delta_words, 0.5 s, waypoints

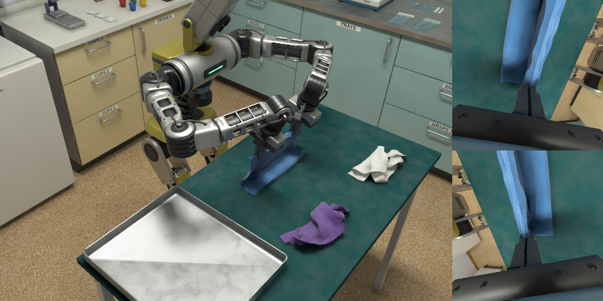R 110 887 1112, -21 96 18, 73 27 -63, 2. L 241 900 1262, -20 96 18, -73 -27 62, 2. Base. Camera 1003, 0 62 79, 100 -1 0

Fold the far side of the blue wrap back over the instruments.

R right 24 down 6 near 21 tipaway 2 tipleft 2 open 1 L right 22 down 5 near 19 tipaway 2 tipleft 2 open 1 B500500500
